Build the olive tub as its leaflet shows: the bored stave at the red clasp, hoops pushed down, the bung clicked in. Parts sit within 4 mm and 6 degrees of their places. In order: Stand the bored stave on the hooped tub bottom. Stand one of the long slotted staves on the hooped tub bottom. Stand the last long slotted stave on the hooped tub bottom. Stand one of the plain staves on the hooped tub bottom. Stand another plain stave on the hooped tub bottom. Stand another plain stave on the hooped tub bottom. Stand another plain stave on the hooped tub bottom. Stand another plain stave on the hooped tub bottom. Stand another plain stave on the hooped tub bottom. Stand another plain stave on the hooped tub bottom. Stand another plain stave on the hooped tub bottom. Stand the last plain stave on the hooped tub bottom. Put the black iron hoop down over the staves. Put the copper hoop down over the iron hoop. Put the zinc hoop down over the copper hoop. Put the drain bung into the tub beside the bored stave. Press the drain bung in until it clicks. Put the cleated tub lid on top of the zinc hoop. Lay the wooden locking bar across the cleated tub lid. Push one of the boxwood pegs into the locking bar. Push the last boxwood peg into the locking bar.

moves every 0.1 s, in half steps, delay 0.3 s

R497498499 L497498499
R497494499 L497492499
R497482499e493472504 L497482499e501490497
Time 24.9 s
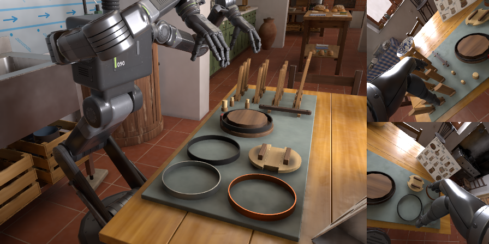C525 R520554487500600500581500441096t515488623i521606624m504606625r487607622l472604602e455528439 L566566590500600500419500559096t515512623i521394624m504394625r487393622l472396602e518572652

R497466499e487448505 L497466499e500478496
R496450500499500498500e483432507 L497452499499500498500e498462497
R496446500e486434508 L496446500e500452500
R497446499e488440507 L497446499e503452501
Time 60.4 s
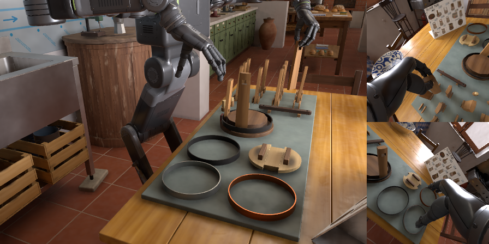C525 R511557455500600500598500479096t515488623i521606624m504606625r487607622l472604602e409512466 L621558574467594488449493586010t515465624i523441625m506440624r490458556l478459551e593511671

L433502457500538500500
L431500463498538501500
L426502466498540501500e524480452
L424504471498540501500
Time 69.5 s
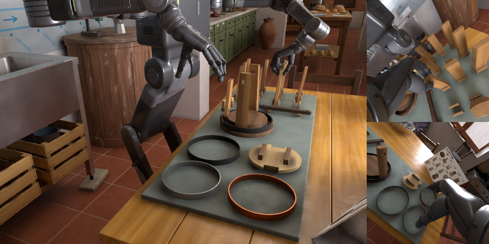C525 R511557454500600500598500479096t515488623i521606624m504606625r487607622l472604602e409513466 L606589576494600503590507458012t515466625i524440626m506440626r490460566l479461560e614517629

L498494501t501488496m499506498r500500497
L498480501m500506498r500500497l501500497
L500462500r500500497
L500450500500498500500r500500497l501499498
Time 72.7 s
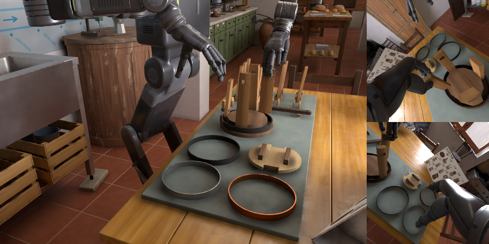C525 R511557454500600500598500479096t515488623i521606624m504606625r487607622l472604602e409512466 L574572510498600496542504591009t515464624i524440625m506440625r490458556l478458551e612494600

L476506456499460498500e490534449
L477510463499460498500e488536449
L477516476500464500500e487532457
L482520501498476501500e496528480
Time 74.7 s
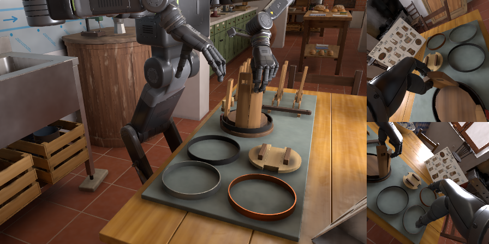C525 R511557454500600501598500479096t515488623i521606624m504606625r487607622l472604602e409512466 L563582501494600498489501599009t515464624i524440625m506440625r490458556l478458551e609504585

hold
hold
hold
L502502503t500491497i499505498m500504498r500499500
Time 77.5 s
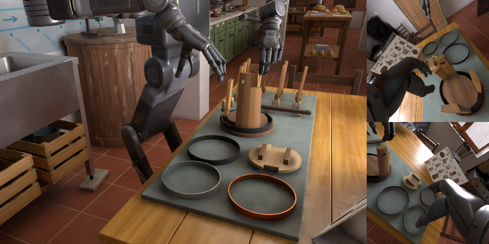C525 R511557455500600501598500479096t515488623i521606624m504606625r487607622l472604602e409512466 L570570515494600494518507598030t515476625i524431626m506431625r490460566l479461560e610488603

L531494560502538499500e514564575
L532494562500540500500e507558567
L532496562500540500500
L530498559500540500500
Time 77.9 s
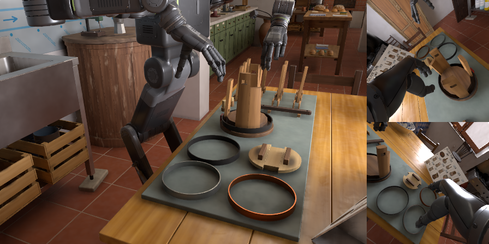C525 R511557454500600501598500479096t515488623i521606624m504606625r487607622l472604602e409512466 L577568526494600495543507590030t515476625i524431626m506431625r490460566l479461560e612491616

L533500559500540500500
L533500559499540498500
L533500559499538498500e494510531
L533500559499538498500
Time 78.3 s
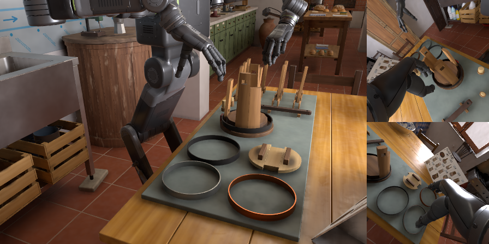C525 R511557455500600500598500479096t515488623i521606624m504606625r487607622l472604602e409512466 L583568538493600497566507575030t515476625i524431626m506431625r490460566l479461560e613502629

L534502561500538500500
L533502559500538500500
L535504558502538499500
L534502557501538497500
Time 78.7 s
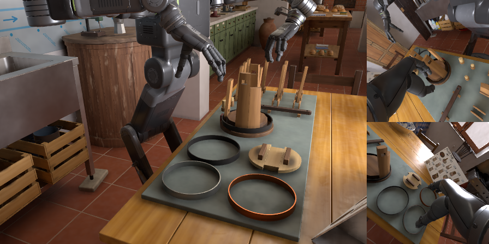C525 R511557455500600500598500479096t515488623i521606624m504606625r487607622l472604602e409512466 L590568551493600497584507554030t515476625i524431626m506431625r490460566l479461560e612505637

L533504559499538498500e497500511
L533504559500538500500e497498511
L532504558500538500500e498500505
L533508559502540499500e498504505
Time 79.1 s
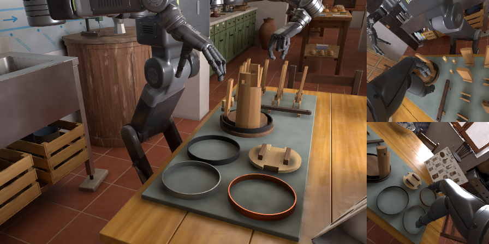C525 R511557455500600500598500479096t515488623i521606624m504606625r487607622l472604602e409512466 L597569563493600499595507529030t515476625i524431626m506431625r490460566l479461560e611508640

L532508558501538497500e497498506
L532510558502538499500e498500505
L531510556500538500500e497496506
L531512556500538500500
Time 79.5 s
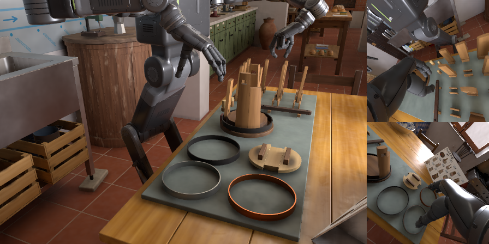C525 R511557455500600501598500479096t515488623i521606624m504606625r487607622l472604602e409511466 L603570574493600500600507505030t515476625i524431626m506431625r490460566l479461560e610508643

L530522554500538500500
L531530551500538500500
L524540539502528499500
L512546521502516499500
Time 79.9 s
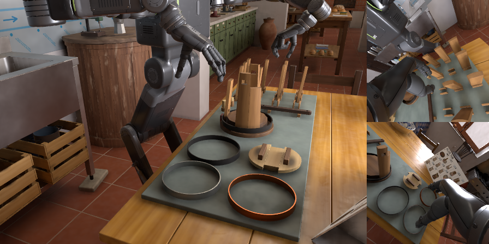C525 R511557455500600500598500479096t515488623i521606624m504606625r487607622l472604602e409512466 L609572586493600501597507478030t515476625i524431626m506431625r490460566l479461560e609507644

L503536505
hold
hold
hold
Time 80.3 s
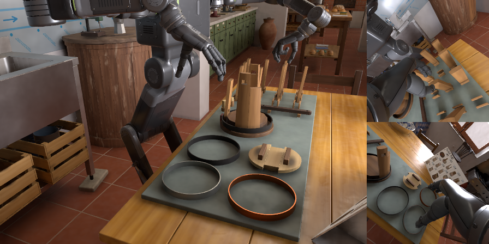C525 R511557455500600500598500479096t515488623i521606624m504606625r487607622l472604602e409512466 L614581594493600503591507459030t515476625i524431626m506431625r490460566l479461560e610510644

hold
L500500500
L499500498
hold
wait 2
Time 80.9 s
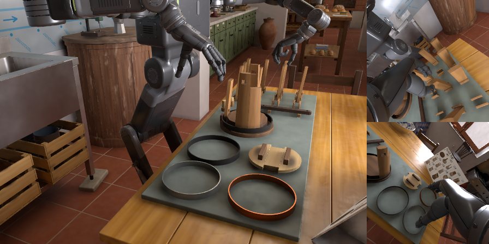C525 R511557455500600500598500479096t515488623i521606624m504606625r487607622l472604602e409512466 L614582594493600503591507459030t515476625i524431626m506431625r490460566l479461560e610511644

L500512500t500493500i500507500m500506500
L500524500t500488500i500512500m500512500
L503530501t500495499i500503499m500502499e504504491
L503528501t501490497i499505498m500504498r500500498l500500498e502500492
L502518499499500498500t500496500i500503500m500504500r499500500l501500500
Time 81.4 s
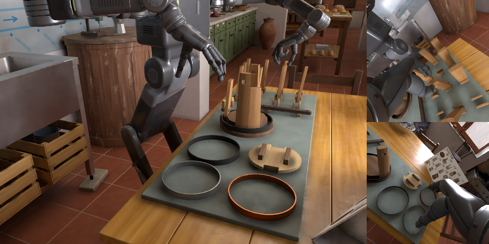C525 R511557455500600500598500479096t515488623i521606624m504606625r487607622l472604602e409512466 L614583594493600503591507459028t515475625i524432626m506432626r490460566l479461560e610511643

Lt500496499i500504500m500504500
Lt501492498i499506499m500505499r500500498l500500499
Lt501486495i499507497m499505497l500500497
Ll501500497
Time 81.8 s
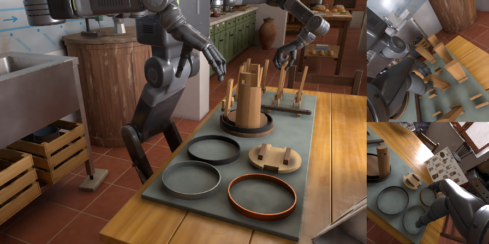C525 R511557455500600500598500479096t515488623i521606624m504606625r487607622l472604602e409512466 L614589594494600503591507459011t515465624i523439625m507439625r490460565l479461559e611512642

Lt501486496i499507498m499506498r500500497l501499497
L500496500r500500497
L498480501l500500498
L498460501t502487495m500506497r500500497l500500498
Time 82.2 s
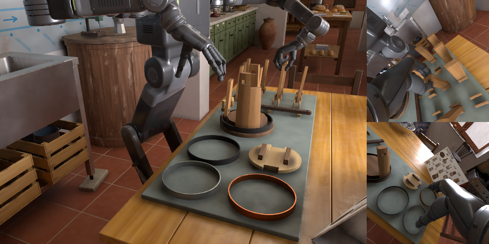C525 R511557455500600500598500479096t515488623i521606624m504606625r487607622l472604602e409512466 L614589594494600502591506459009t515465624i524441625m506440625r490460563l479461557e611512642

L499448498500496500500
L496446493500492500500i499508497r500499497l500499498
L490452478500482500500
L486460462500470500500
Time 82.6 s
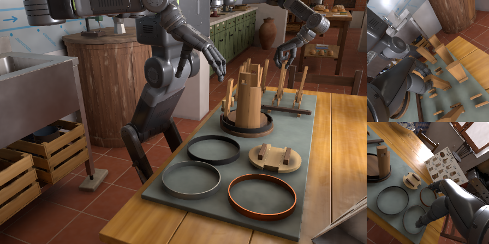C525 R511557455500600500598500479096t515488623i521606624m504606625r487607622l472604602e409512466 L614585594494600502591506459009t515464624i524441626m506440625r490460560l479460554e610511643

L483474452500462500500r500499499l500499499
L481480449500460500500
L481486449500460500500e502492492
L480490447500460500500r499499499l500499499e502492492
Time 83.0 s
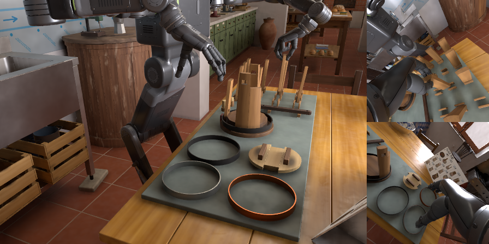C525 R511557455500600500598500479096t515488623i521606624m504606625r487607622l472604602e409512466 L612576589494600502595506471009t515465624i524442625m506441625r490459557l479459552e610509644

L480492447499460498500e502496495
L480494447497462499500e501498497
L480492447498460501500
L480494447500460500500
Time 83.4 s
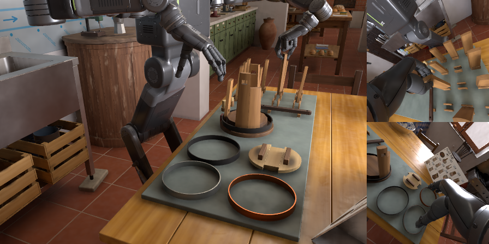C525 R511557455500600500598500479096t515488623i521606624m504606625r487607622l472604602e409512466 L609573578494600500600506499009t515465624i524442625m506441625r490458557l478458551e610507642

L480496447500460500500
L482496446497460499500
L482496446497460499500
L481496444499460498500
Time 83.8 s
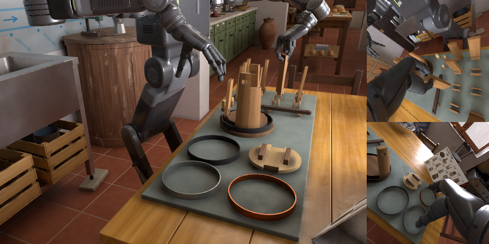C525 R511557455500600500598500479096t515488623i521606624m504606625r487607622l472604602e409512466 L605572568494600499597506524009t515465624i524442625m506441625r490458556l478458551e611507641

L480498447500462500500e503490489
L482498446500462500500e504488486
L482498446499460498500e504486482
L481498444499460498500e504484482
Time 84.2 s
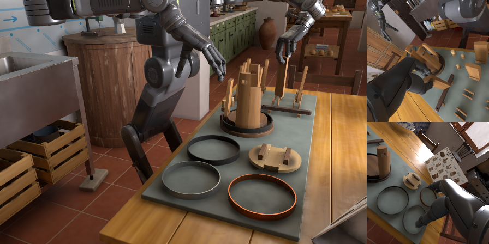C525 R511557455500600500598500479096t515488623i521606624m504606625r487607622l472604602e409512466 L601571557495600497586505551009t515465624i524442625m506441625r490458556l478458551e611507640

L482496446499460498500e504484475
L482496446499460498500e504476470
L482498448498460501500e503470464
L482500448498460501500e502464458
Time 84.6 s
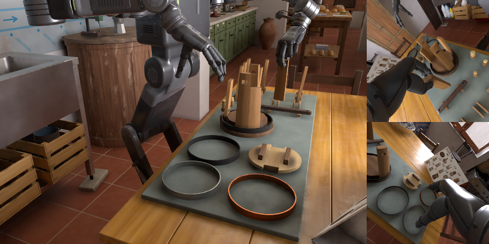C525 R511557455500600501598500479096t515488623i521606624m504606625r487607622l472604602e409512466 L597571544497600497566505575009t515465624i524442625m506441625r490458556l478458551e612504635

L482498448500460500500e502468453
L481498449500460500500e500476447
L482500448500460500500e500484447
L483500450499460498500e498484444
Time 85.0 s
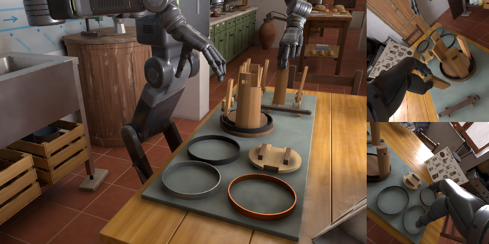C525 R511557455500600500598500479096t515488623i521606624m504606625r487607622l472604602e409512466 L594571532498600496542505591009t515465624i524442625m506441625r490458556l478458551e613498628

L482500451499460498500e498494439
L483500452500458500500e498506439
L482500451500458500500
L481502453500458500500
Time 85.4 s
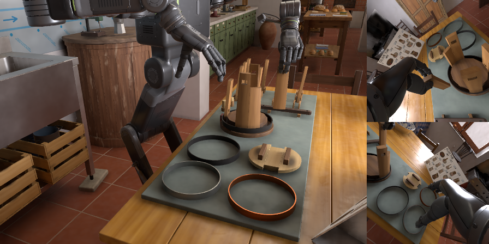C525 R511557454500600500598500479096t515488623i521606624m504606625r487607622l472604602e409512466 L590572521500600496515504599009t515465624i524442625m506441625r490458556l478458551e613494616

L480502456497458499500
L481504458497460499500
L478504460500460500500
L475506463500460500500e480508427
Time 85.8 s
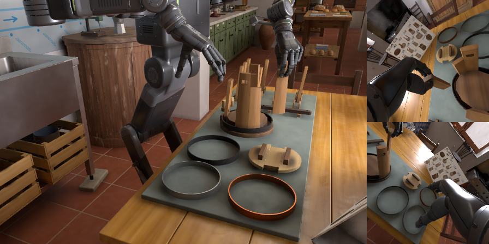C525 R511557454500600501598500479096t515488623i521606624m504606625r487607622l472604602e409512466 L586572510501600497486503599009t515465624i524442625m506441625r490458556l478458551e613496604

L471510473500460500500t503487496i498508497r500499500
L470516483500464500500
L471520502500476500500
L476520518500488500500
